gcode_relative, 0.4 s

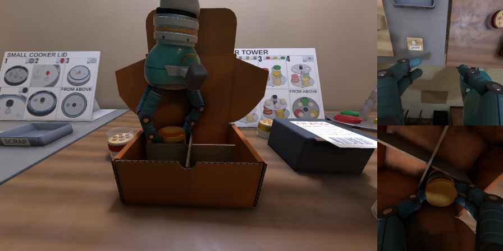R 444 41 71, 16 10 -98, -49 87 0, 46, tips 0 -31 145, 12 32 146, -12 32 147. L 366 358 204, 1 0 -100, -1 -100 0, 62, tips 0 40 145, 12 -39 146, -12 -39 147. Base. Head 2 21. Camera 200 3 176, 93 3 -36, 3 -100 0

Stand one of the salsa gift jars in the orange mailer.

T1 G91 G1 X0.0 Y0.1 Z10.3 A0.0 B0.0 C0.0 S49.1
T1 M100 (thumb) 0.0 -9.6 2.1
T1 M100 (index) 0.0 7.8 1.5
T1 M100 (middle) 0.0 8.8 1.6
T2 G91 G1 X0.0 Y0.0 Z0.0 A0.0 B0.0 C0.0 S62.3
